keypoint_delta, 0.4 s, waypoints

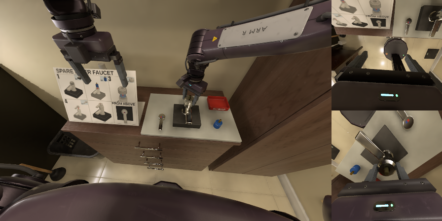R 120 403 396, 0 100 0, -72 0 70, 51. L -182 202 277, 0 100 0, 99 0 -13, 110. Base. Camera 559, 0 78 63, 100 0 0

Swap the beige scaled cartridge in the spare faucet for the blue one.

R499501500509499493492499507 L500500501499501499499500499 B500500500
